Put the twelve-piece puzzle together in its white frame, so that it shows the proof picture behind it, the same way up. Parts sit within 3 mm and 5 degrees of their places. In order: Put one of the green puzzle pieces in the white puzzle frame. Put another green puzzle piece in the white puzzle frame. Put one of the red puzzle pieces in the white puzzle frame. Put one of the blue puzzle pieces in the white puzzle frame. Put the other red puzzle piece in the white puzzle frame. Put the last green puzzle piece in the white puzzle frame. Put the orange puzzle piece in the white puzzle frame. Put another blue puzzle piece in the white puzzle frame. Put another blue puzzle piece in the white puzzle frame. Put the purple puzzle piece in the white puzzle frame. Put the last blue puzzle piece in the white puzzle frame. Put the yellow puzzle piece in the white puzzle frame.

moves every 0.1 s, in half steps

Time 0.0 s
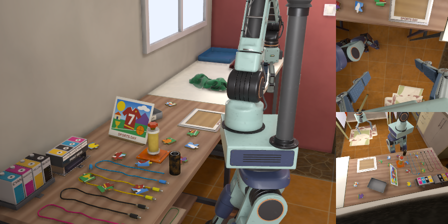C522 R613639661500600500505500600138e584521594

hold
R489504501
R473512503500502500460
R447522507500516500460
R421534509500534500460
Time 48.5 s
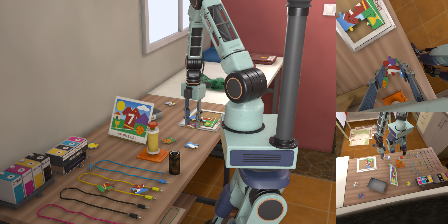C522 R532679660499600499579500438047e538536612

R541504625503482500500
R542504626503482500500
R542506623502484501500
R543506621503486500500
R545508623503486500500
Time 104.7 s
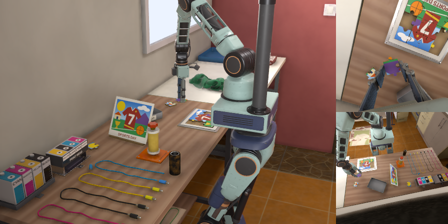C522 R525680744499600500514500401047e530546686

R612504452499562497500
R608506450499558497500
R610508451498554499500
R600516456498544499500
R585526461498536499500
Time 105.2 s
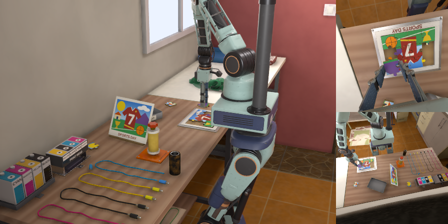C522 R553683731500600500465500406047e540539686

R551532476501522498500
R524534487501510498500
R508524496
R502510501
hold
hold
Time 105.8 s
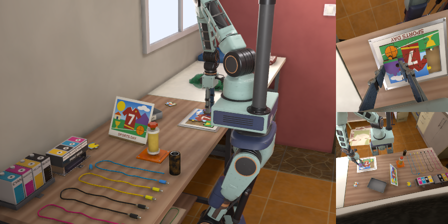C522 R558689729500600500458500409047e543541691

hold
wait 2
R500504500
R500510500
R500512500
R501510498
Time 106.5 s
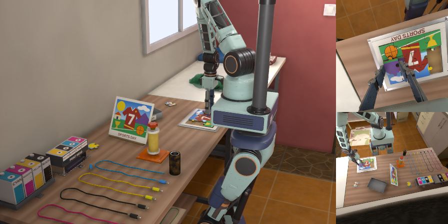C522 R558690729500600500459500409047e543542692

R503506499
R503504499
R500504500
hold
hold
hold
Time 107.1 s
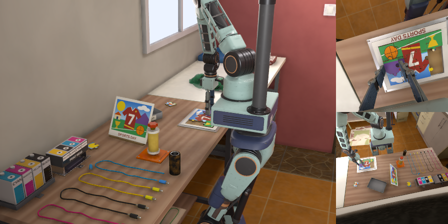C522 R558691729500600500458500409047e544543693

R502500501
R502500501499500502518
hold
R500498500500500500500
hold
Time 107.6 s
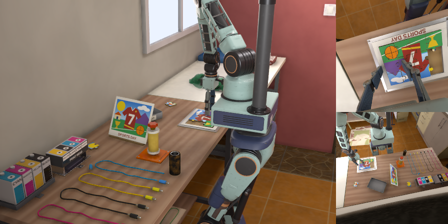C522 R558691729500600500458500409066e544543693

hold
hold
R499482502500498500500
R494462504500490500500
R480450514500466500500
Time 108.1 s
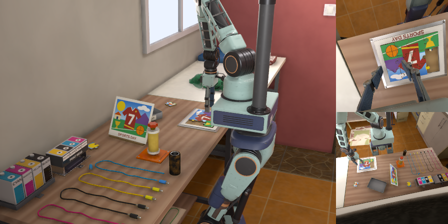C522 R557686729500600500464500407065e544540690

R465448525500442500500
R453458534500428500500
R447472538500424500500
R445482539500420500500
R450488537501420498500
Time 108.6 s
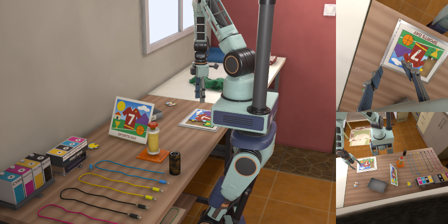C522 R544677739500600500533500406065e543537686

R451490535500420500500
R451494533500422500500
R451496535500420500500
R451498535500420500500
R451498535499420502500
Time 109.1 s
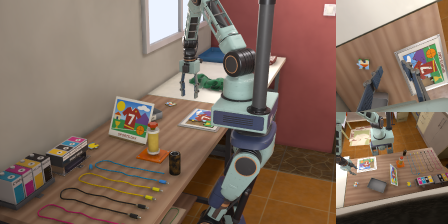C522 R531676748501600500589499455065e543541690

R451500535499420502500
R451502535500420500500
R448504536500420500500
R447510540501422503500
R447518540501424503500
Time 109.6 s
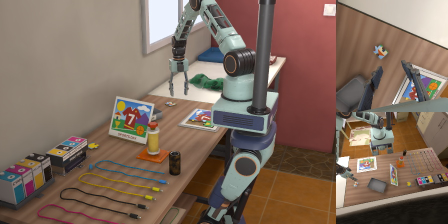C522 R517677759500600500596500527065e543548698

R454528532500434500500
R461538526500446500500
R479538516502468501500
R493530508501486503500
R497516501
